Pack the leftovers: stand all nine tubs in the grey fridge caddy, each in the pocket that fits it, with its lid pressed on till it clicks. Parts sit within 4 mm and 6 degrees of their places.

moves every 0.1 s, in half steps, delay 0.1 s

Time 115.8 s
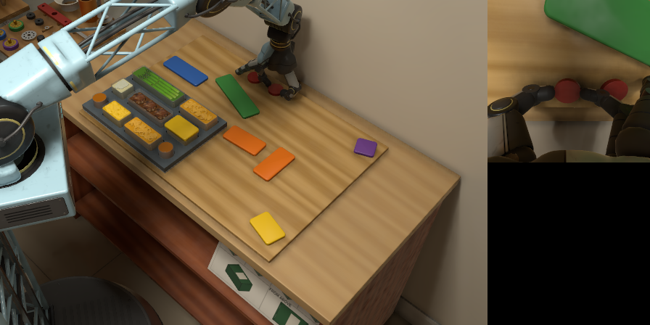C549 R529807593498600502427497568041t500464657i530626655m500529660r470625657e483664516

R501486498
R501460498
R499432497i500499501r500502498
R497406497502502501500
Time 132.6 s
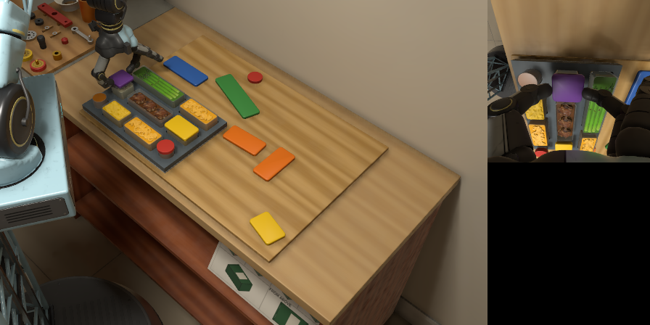C549 R414790585500600500568500573051t500459664i530627655m500533661r470626655e399615540

R504512495487498502500
R504520495487498502500
R503520497
R501512496498500499500
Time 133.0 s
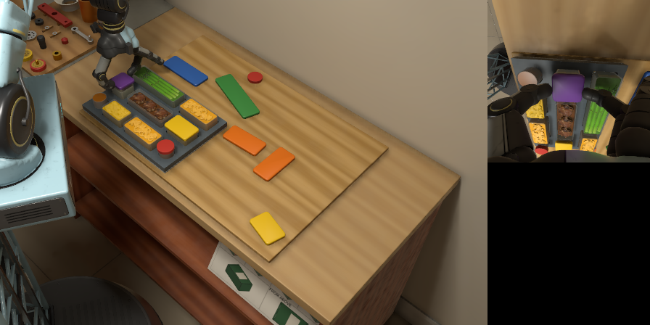C549 R415793584499600493568506573051t500459664i530627655m500533661r470626655e398619543

R500504494
R499502491
R500502489
R501500492503500499500
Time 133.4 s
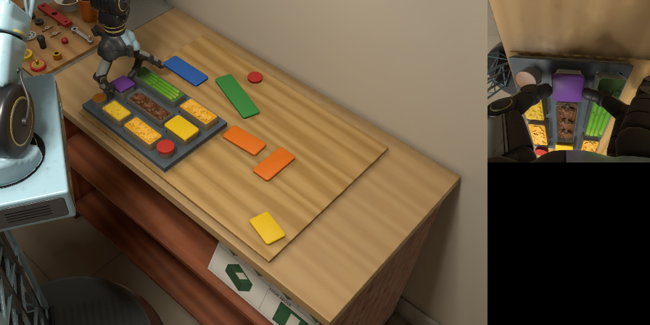C549 R415794583499600492568506573051t500459664i530627655m500533661r470626655e398619543

R500500494506500500500i500502498
R499502496508500501500
R501504498508500501500
R500504500506500500500i500502498
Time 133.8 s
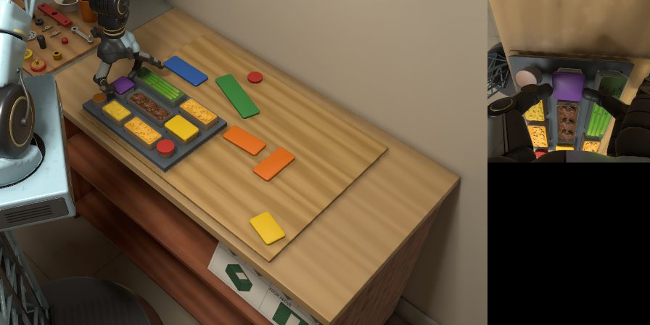C549 R415794582500600497568503574050t500460664i530628654m500533660r470626655e400618542

R498502499
hold
hold
hold
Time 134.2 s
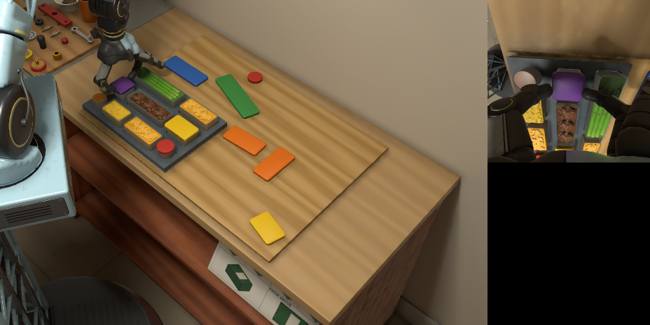C549 R415794583499600499568501574050t500460664i530629653m500533660r470626655e401618542

hold
Rm500499500
R499498497m500499500
R499496497t500499501m500501500
R500494500t500499502
R500490500t500498503m500501500
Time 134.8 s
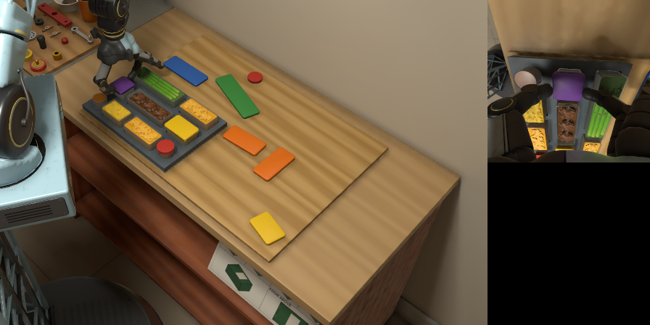C549 R415794582499600499568501574051t500460664i530629653m500534661r470626655e401618542

R500486500t500497503m500502501
R500478500t500495506i500499501m500507508
R504470501t500494508i500497503m500508512r500499501
R520460505500494500500t500497505i500497503m500507511
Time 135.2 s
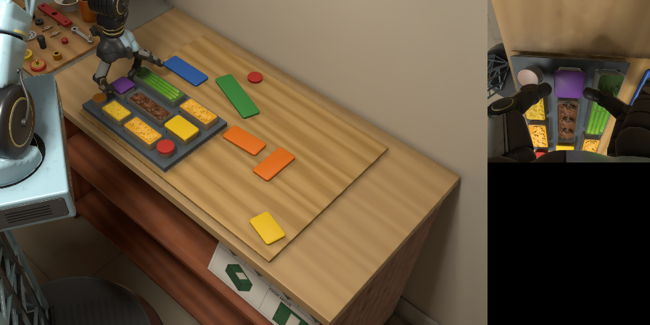C549 R415790583499600499568501574061t500455669i530629653m500539666r470626655e400614539

R542456508500486500500t500500501i500497503e519474475
R579466517502472501500r500499501e549486481
R606482525502460501500t500502498e577504487
R626494528500450500500e597518490
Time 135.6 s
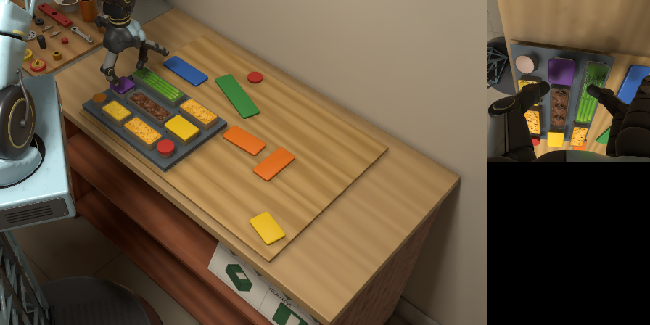C549 R425783585500600500557501582068t500453673i530625656m500544674r470625656e409612535

R630500529501444498500
R630498529503438499500
R628500528503434499500
R630500529503432499500
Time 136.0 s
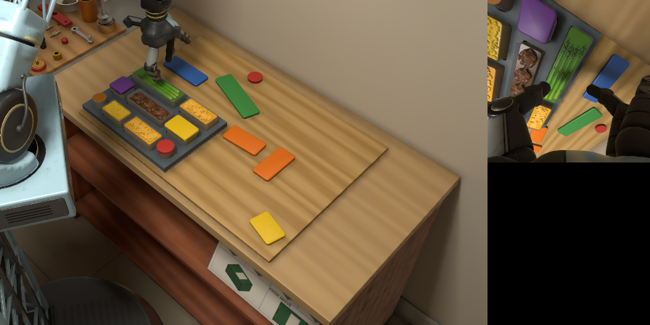C549 R448783590500600500525500597067t500454672i530625657m500544674r470625657e424616533

R628500528503432499500
R628498528502432501500
R630498529502434501500
R629498531502436501500
